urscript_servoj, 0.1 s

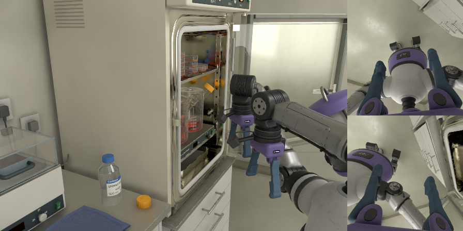R joints 4 133 45 110 -29 107 -132, 256 -278 208, 1 0 -100, 0 -100 0, 100. L joints 150 2 -98 77 -30 98 -104, 304 -52 209, 0 0 -100, 0 -100 0, 100. Torso joints 42. Camera 711 555 607, -25 -92 -30, -96 27 -1
servoj([0.0738, 2.3139, 0.7911, 1.9248, -0.5134, 1.8762, -2.3029]) # right
rq_move(0) # right
servoj([2.6209, 0.0286, -1.7138, 1.3488, -0.5247, 1.7167, -1.8182]) # left
rq_move(0) # left
set_torso([0.042])

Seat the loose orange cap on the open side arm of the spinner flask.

servoj([0.0563, 2.3442, 0.7710, 1.9315, -0.5877, 1.8064, -2.2562]) # right
rq_move(43) # right
servoj([2.6203, 0.0292, -1.7141, 1.3509, -0.5251, 1.7147, -1.8177]) # left
